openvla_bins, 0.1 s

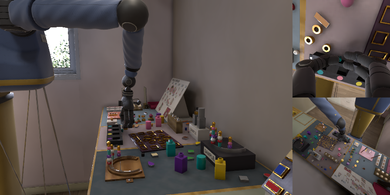R -122 168 1298, -10 98 17, 40 20 -90, 10, tips 0 -17 158, 15 16 160, -15 16 160. Camera 393, -1 -99 -15

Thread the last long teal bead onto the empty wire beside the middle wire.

127 130 128 128 128 128 17 128 128 128 128 128 128 128 128 128
